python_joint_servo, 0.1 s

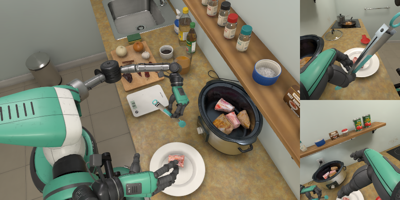R joints 54 86 19 131 -85 88 -82, 326 -257 525, 54 63 -56, 81 -57 13, 96, tips 15 -12 123, 21 106 124, 4 106 125, -13 107 122, -28 104 102. L joints 79 34 -67 68 126 -84 -31, 495 72 189, -51 -28 -81, -31 94 -13, 10, tips 16 -33 123, 24 -58 125, 6 -58 124, -10 -43 56, -22 -42 51. Torso joints 323. Camera 284 -531 1216, 11 57 -81, 95 -30 -8
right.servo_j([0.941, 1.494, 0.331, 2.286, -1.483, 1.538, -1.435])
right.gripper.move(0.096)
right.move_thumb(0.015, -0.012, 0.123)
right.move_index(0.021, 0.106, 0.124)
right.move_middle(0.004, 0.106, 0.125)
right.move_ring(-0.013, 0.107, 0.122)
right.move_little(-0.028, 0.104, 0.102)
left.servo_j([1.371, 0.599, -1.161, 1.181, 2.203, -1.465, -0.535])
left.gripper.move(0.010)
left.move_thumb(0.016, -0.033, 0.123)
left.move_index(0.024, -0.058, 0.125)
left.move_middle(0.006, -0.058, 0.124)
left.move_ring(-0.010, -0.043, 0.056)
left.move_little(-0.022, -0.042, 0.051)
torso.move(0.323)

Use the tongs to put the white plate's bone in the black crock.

right.servo_j([0.941, 1.492, 0.332, 2.286, -1.483, 1.540, -1.436])
left.servo_j([1.412, 0.541, -1.183, 1.071, 2.154, -1.596, -0.682])
left.gripper.move(0.000)
left.move_thumb(0.017, -0.049, 0.118)
left.move_index(0.022, -0.049, 0.121)
left.move_middle(0.006, -0.052, 0.121)
left.move_ring(-0.010, -0.043, 0.055)
